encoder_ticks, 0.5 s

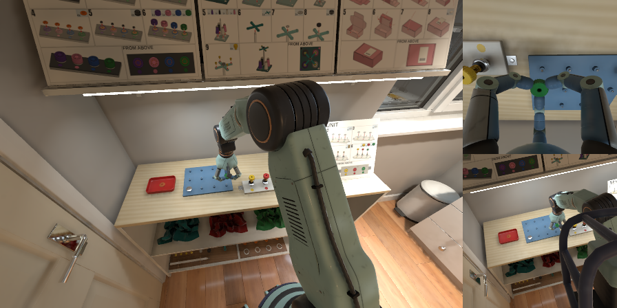R joints 2 29 97 0 47 -45, 509 -17 71, 0 -1 -100, 73 68 0, 22, tips 0 -20 132, 17 8 132, -16 9 131. Torso joints 288. Base. Head -25 42. Camera 48 175 666, 67 -31 -67, -42 -91 0
2068,2384,3150,2046,2578,1541,22,0,-20,132,17,8,132,-16,9,131,288,0,0,2048,1764,2525

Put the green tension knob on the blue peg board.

2062,2422,3154,2050,2532,1544,7,0,-17,131,12,6,129,-13,6,129,288,0,0,2048,1765,2525
